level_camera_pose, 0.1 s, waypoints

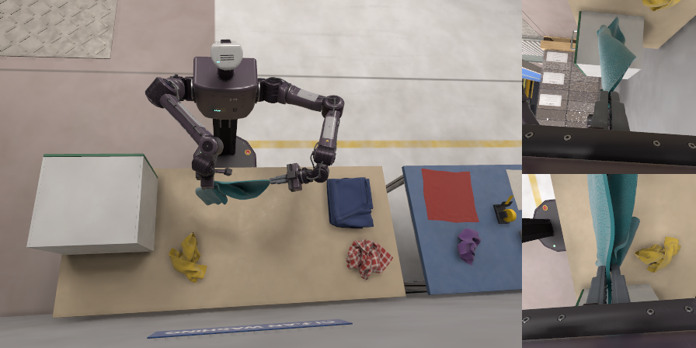R -77 1314 418, 9 100 1, 4 0 -100, 6. L 190 1305 429, -88 47 -4, 5 0 -100, 2. Base. Camera 2686, 10 94 33, 99 -10 0
R481829355509600501504500400006 L547826357412547496505500400002 B500500500

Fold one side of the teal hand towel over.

R481851365509600501504500400007 L547849367412548496505500400000 B500499500
